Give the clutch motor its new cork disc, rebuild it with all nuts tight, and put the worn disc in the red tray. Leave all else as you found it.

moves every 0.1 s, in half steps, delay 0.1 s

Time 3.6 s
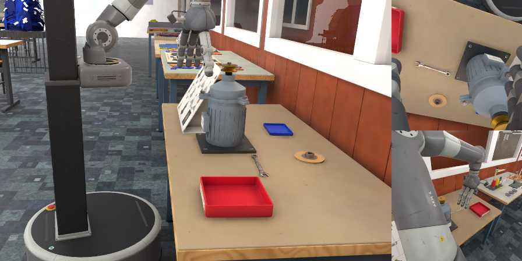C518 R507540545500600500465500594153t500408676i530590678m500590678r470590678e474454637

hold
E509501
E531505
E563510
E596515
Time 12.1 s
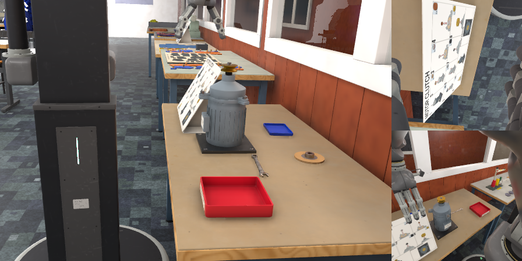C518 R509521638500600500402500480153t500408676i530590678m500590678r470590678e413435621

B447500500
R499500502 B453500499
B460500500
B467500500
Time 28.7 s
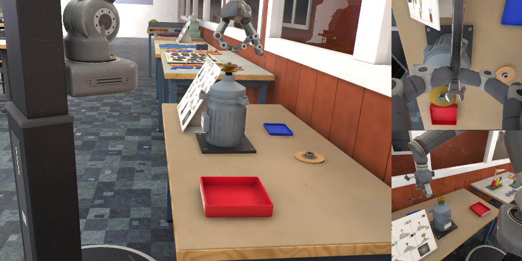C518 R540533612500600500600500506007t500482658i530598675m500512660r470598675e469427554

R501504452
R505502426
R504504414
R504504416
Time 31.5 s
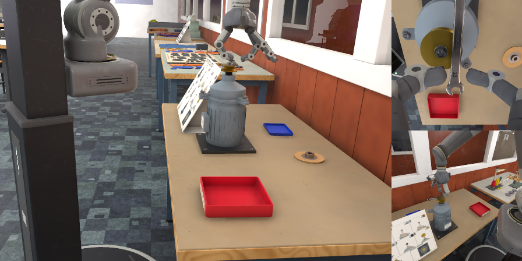C518 R541539583500600501600500506025t500475658i530624657m500523660r470624657e466421541

hold
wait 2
Rt500498503i500499502m500503503r500499502
Rt500484514i500491508m500517513r500491508
Rt500462521i500479516m500541520r500479516
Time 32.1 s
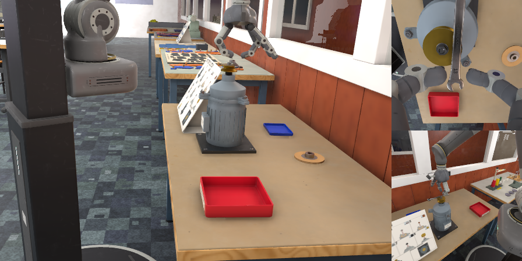C518 R541537583500600501600500506026t500474659i530625657m500523661r470625657e465420541

Rt500445516i500473518m500555515r500473518
Rt500447505i500476514m500550505r500476514
Rt500468499i500483508r500483508
Rt500482496m500514498
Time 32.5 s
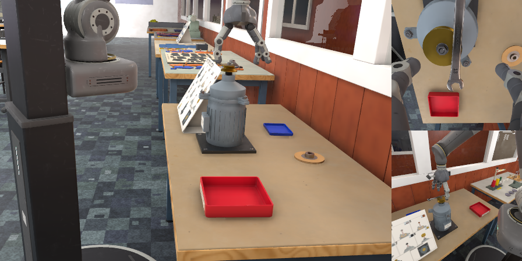C518 R541537583500600501600500506127t500426680i530600675m500576681r470600675e465420541

Rm500505499
hold
R499500510t500506499i500491500m500492500r500491500
R497504528t500511499i500487500m500488499r500487500
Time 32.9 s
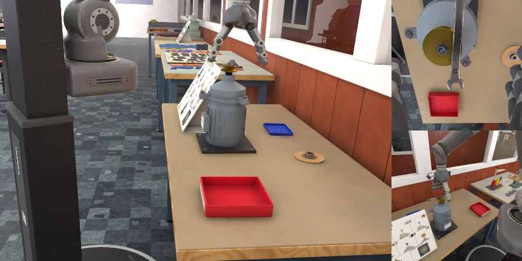C518 R541537583500600501600500506153t500409676i530591678m500590678r470591678e465420541

R496510540i500488500r500488500
R496512546t500509499i500489499m500490499r500489499
R496510546t500507500i500489500m500488500r500489500
R496508544t500507500i500489500m500487500r500489500
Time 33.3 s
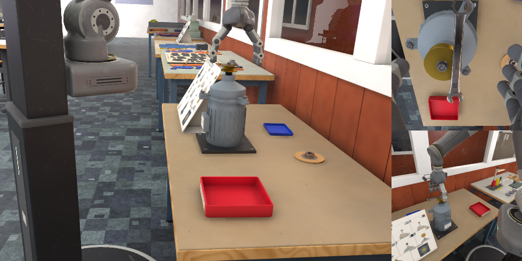C518 R540538591500600500600500506134t500420676i530576678m500577678r470576678e467422545

R498508544t500507500i500488500m500488500r500488500
R498510544t500507500i500488500m500488500r500488500
R497508532t500508500i500488500m500487500r500488500
R497502514t500508500i500488500m500488500r500488500
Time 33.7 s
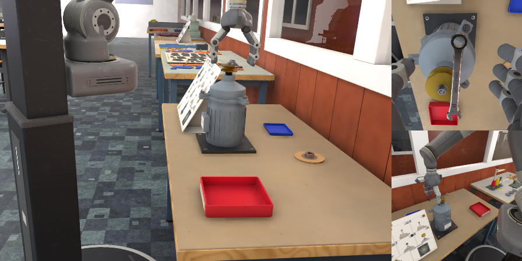C518 R539540601500600500600500506111t500428676i530562678m500562678r470562678e469425550

R500498502t500509500i500488500m500488500r500488500
Rt500510500i500488500m500488500r500488500
Rt500511500i500488500m500488500r500488500
Rt500511500i500488500m500488500r500488500
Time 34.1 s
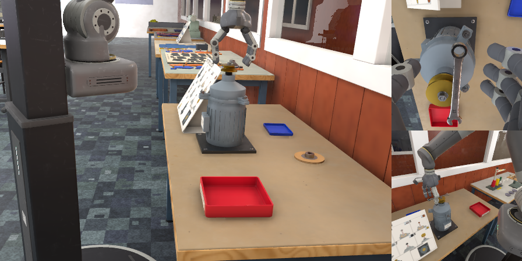C518 R539541603500600500600500506088t500437676i530548678m500548678r470548678e469426551

Rt500511500i500488500m500488500r500488500
Rt500511500i500488500m500488500r500488500
Rt500511500i500489500m500489500r500489500
Rt500512500i500495500m500495500r500495500
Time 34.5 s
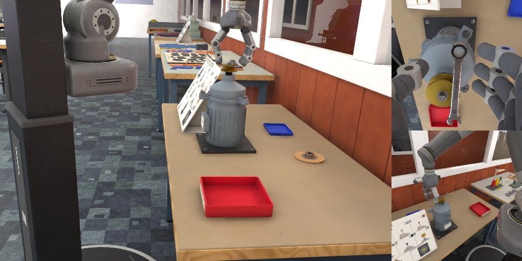C518 R539541603500600501600500506061t500449676i530534678m500534678r470534678e469425551

Rt500512500i500496500m500496500r500496500
Rt500513499
Rt500513499
Rt500503499i500498500m500498500r500498500
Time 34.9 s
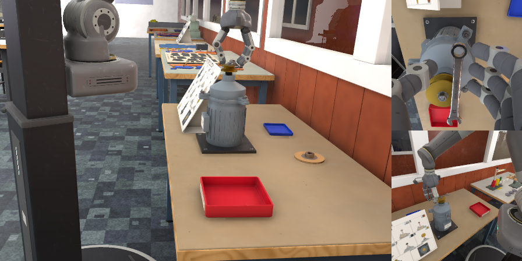C518 R539541603500600501600500506042t500462676i530528678m500527678r470528678e469425551

Rt500503500i500499500m500500501r500499500
Rt500501500m500499500
Rt500505499i500498499m500498499r500498499
Rt500501500i500500499m500500499r500500499
Rt500502500i500499500m500499500r500499500
Rt500501501i500501501m500502501r500501501
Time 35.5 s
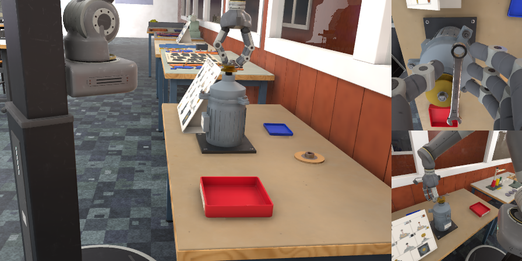C518 R539541603500600501600500506032t500470676i530526678m500525678r470526678e469425551

Rt500501500i500500501m500500501r500500501
Rt500501500i500501500m500501500r500501500
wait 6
R502504500
R504506500t500504500i500496500m500496500r500496500
R504504500m500495500
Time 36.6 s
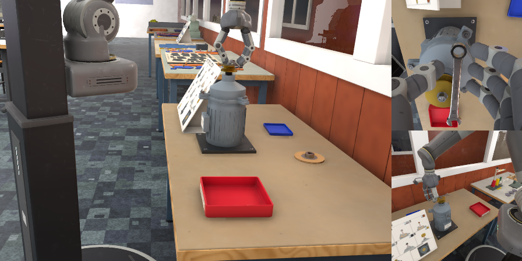C518 R539541603500600500600500506033t500471676i530526678m500526678r470526678e469426551

Rt500504500i500495500r500496500
Rt500504500i500495500m500495500r500495500
Rt500504500i500495500m500495500
Rt500504500i500495500m500495500r500496500
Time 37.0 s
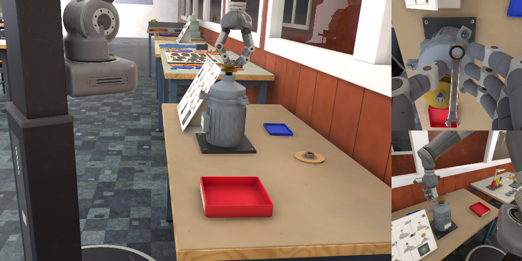C518 R540542603500600501600500506024t500475676i530522678m500521678r470522678e470426551

Rt500504500i500495500m500495500r500495500
Rt500504500i500495500m500495500
Rt500504500i500495500m500495500r500495500
Rt500499500i500495500m500495500r500495500
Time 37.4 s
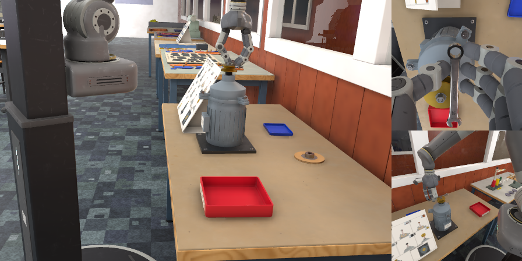C518 R540542603500600501600500506014t500479676i530516678m500516678r470517678e470426551

Rt500499500i500501500m500495500r500495500
Rt500504499i500498499m500499499r500499499
Rt500513496i500496498m500497498r500497498
Rt500519492i500491496m500494496r500495497
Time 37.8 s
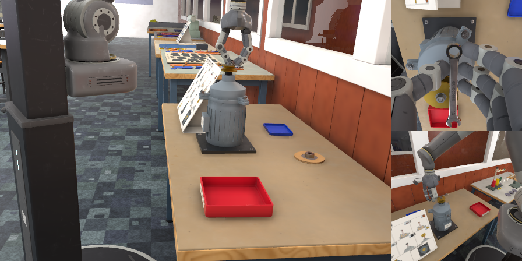C518 R540542603500600501600500506010t500479676i530514678m500512678r470513678e470426551

Rt500520492i500490496m500491496r500492497
Rt500518492i500489496m500490496r500491497
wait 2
R500492500
R502482500498502500500
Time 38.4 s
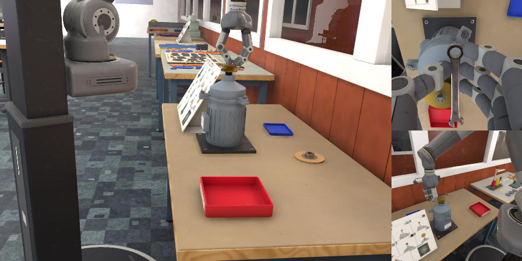C518 R540542603500600501600500506007t500482675i530514678m500512678r470514678e470426551

R507478507498510498500
R515482513500518498500
R522490520500526498500
R524496522500532496500
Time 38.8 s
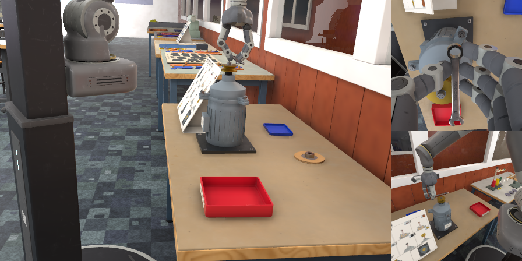C518 R541538604501600500600499500007t500482675i530514678m500512678r470514678e469426552

R524500524498534496500
R522500522498534496500
R524500522498534496500
R524498520498534496500
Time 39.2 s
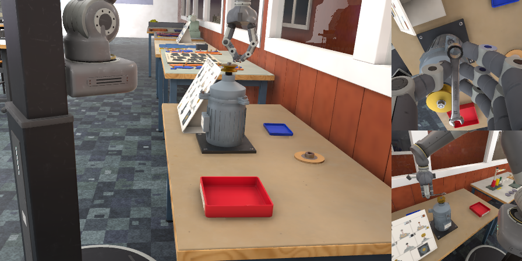C518 R547537610503600499596497473007t500482675i530514678m500512678r470514678e471429557

R522498522498534496500
R522500522498534496500
R524502522498532496500
R526506523498530496500
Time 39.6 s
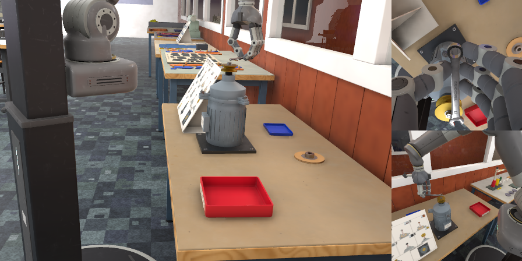C518 R552537615505600496585494448007t500482675i530514678m500512678r470514678e473434563

R517512516500520498500t500517493r500490496
R509518507500510500500
hold
R500504500
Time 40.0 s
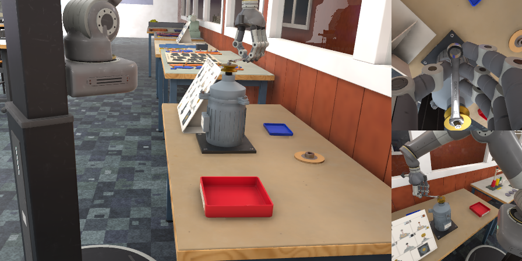C518 R556539618506600495576492436007t500482675i530514678m500512678r470514678e475439568

hold
hold
R500498496500502500500
R499498494500504502500
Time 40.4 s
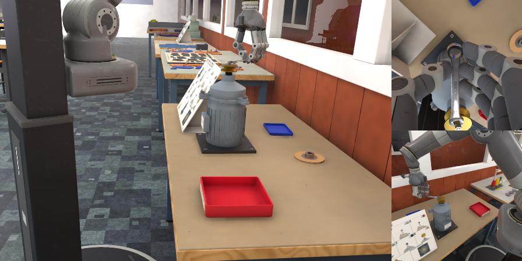C518 R556540618506600495576492435007t500482675i530514678m500512678r470514678e475439568

R497500492
R497500492
R497500494
R497498494
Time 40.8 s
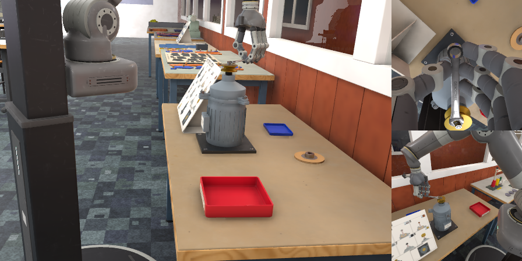C518 R556540617505600495575493434007t500482675i530514678m500512678r470514678e475438568

R497498494
R497500494
R498500496
R498498496
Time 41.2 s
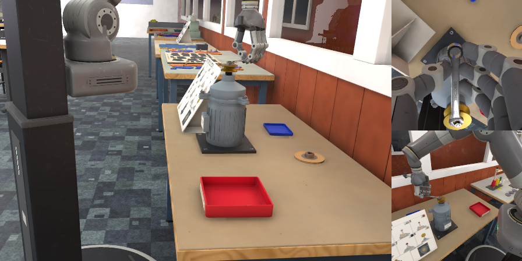C518 R555540616505600495575493434007t500482675i530514678m500512678r470514678e475437567

hold
hold
hold
R498500498
R497500494
